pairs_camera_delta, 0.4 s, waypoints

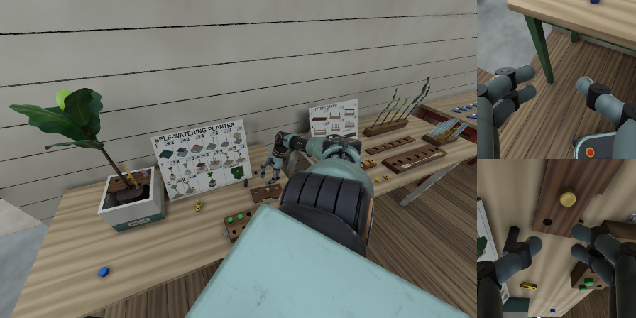R 147 104 905, -29 83 48, 57 55 -61, 29, tips 0 -24 145, 12 23 146, -12 22 147. L -349 564 344, -60 12 79, 69 -41 59, 42, tips 0 30 146, 12 -29 147, -12 -29 146. Base. Head -56 43. Camera 1601, 0 -73 -69

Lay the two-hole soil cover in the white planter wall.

R: position x=+32 y=+27 z=+19 rotation rx=+0.2 ry=-1.6 rz=+0.1 grip=+1 thumb thumb_x=+0 thumb_y=+0 thumb_z=+0 index index_x=+0 index_y=+0 index_z=+0 middle middle_x=+0 middle_y=+1 middle_z=+0 | L: grip=+1 thumb thumb_x=+0 thumb_y=+0 thumb_z=+0 index index_x=+0 index_y=+0 index_z=+0 middle middle_x=+0 middle_y=+0 middle_z=+0 | base forward=+0 left=+0 turn_left=+0.0
